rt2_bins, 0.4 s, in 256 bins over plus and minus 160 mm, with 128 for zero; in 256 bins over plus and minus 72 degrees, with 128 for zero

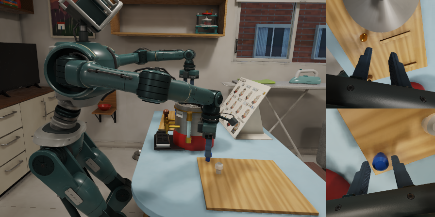R 531 -176 50, 0 0 -100, -26 -96 0, 38. L 522 400 191, 0 0 -100, 78 -62 0, 31. Base. Camera 325 -1038 428, 3 97 -24, 100 -3 2

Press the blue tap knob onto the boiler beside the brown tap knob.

0 128 128 120 127 128 128 167 128 128 128 128 128 128 184 128 128 128
